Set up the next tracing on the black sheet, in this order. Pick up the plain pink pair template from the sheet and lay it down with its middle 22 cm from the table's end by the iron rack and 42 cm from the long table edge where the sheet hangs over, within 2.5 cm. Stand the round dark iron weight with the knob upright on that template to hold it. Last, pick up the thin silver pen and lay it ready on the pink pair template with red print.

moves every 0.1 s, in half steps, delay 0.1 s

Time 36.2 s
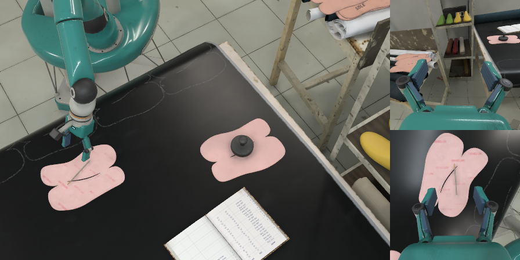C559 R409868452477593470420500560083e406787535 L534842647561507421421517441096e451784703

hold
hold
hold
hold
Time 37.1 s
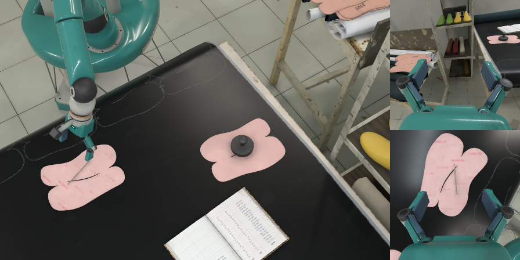C559 R409869452477593470420500560096e406787535 L534842647561507421421517441096e451784703

done
